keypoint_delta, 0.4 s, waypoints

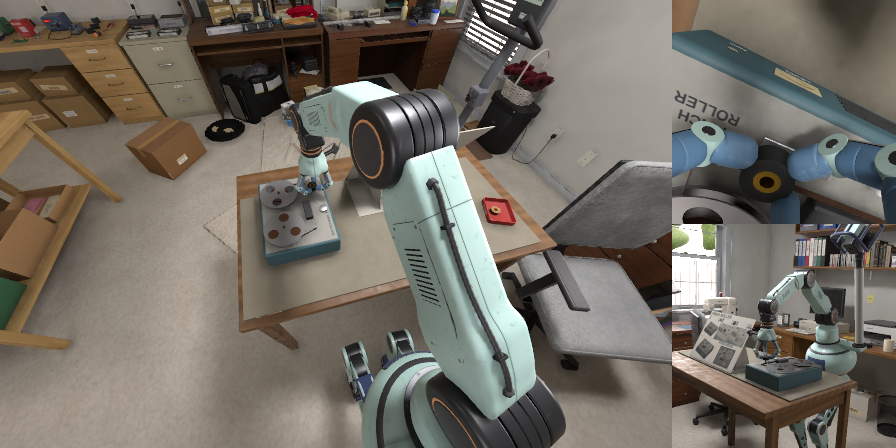R -70 558 529, -1 100 0, 19 1 -98, 24, tips 0 -25 132, 9 6 132, -21 13 133. Base. Camera 665, 0 82 57, 100 0 0

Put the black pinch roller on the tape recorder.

R500513500503501485497500515t500508495i498498498m507491494 B500500500
